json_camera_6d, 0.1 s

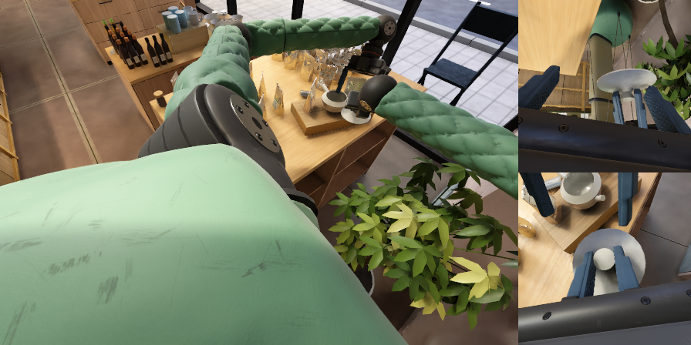R 343 -222 768, 19 -10 98, 96 23 -17, 24. L 343 -284 807, -29 89 34, 73 44 -53, 110. Camera 779, -1 -58 -82
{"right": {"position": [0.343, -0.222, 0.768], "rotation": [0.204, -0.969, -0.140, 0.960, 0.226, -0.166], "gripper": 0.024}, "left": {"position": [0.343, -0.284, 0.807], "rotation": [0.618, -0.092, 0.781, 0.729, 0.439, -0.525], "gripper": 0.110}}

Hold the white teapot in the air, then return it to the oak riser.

{"right": {"position": [0.342, -0.226, 0.761], "rotation": [0.203, -0.969, -0.140, 0.960, 0.226, -0.166], "gripper": 0.000}, "left": {"position": [0.339, -0.315, 0.824], "rotation": [0.736, -0.053, 0.675, 0.625, 0.437, -0.647], "gripper": 0.110}}
